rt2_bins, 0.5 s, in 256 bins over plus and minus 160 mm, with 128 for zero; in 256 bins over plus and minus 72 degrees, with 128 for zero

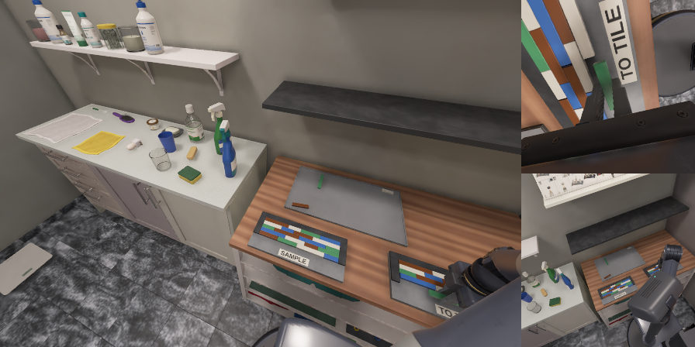R 397 -252 866, 0 0 -100, -100 -3 0, 15. Base. Camera 16 185 1535, 67 29 -68, 40 -92 0

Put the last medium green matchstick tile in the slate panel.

0 128 127 125 128 128 128 255 128 128 128
